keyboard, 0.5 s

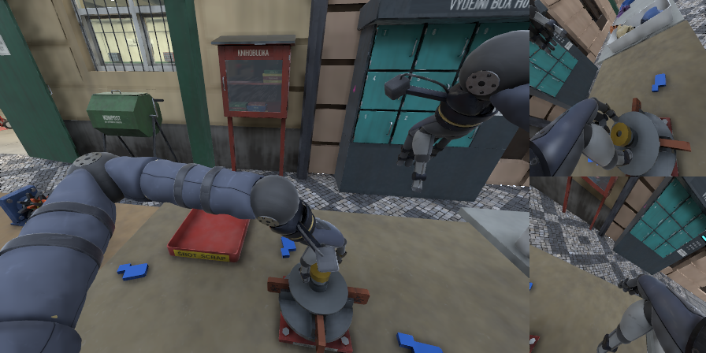R 304 199 381, 0 100 0, 34 0 94, 96, tips 15 -12 123, 21 106 124, 4 106 125, -13 107 122, -28 104 102. L 115 369 276, 0 100 0, -91 0 -42, 38, tips 15 -11 124, 15 -82 125, 6 -44 68, -10 -41 60, -22 -41 54. Base. Camera 1339, 0 48 88, 100 0 0

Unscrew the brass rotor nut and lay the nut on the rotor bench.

L> a22 s4 x1 thumb 0 -1 0 middle 0 1 4 ring 0 2 4 little 0 0 1
